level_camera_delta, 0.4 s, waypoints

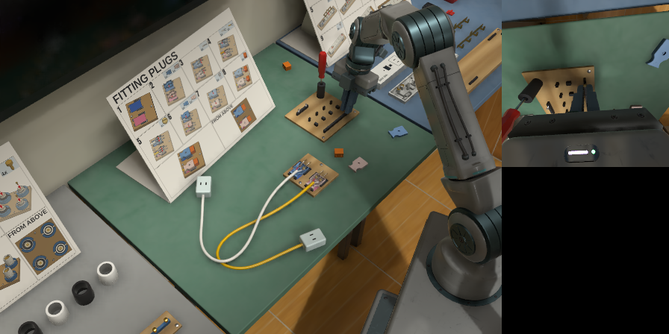R 228 1135 1175, -15 98 -15, 71 0 -70, 5. Base. Camera 1932, -2 76 65, 100 2 0

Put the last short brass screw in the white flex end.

R484474478500507500501
